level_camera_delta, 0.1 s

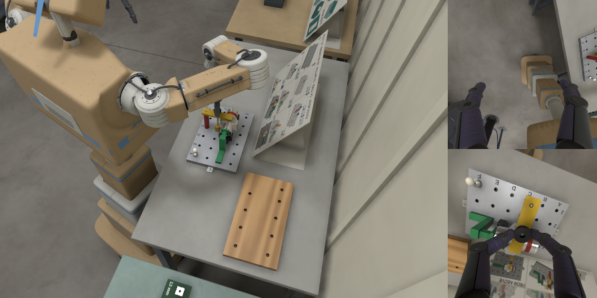R -21 1055 871, 0 100 -1, 1 1 100, 23, tips 0 -20 145, 0 20 146. L -394 809 1151, 0 100 0, 81 0 -59, 126, tips 0 75 146, 0 -74 147. Base. Camera 1207, 0 84 55, 100 0 0

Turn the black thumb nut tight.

R499500500500532500501t500498500i500502500 L499501500 B500500500
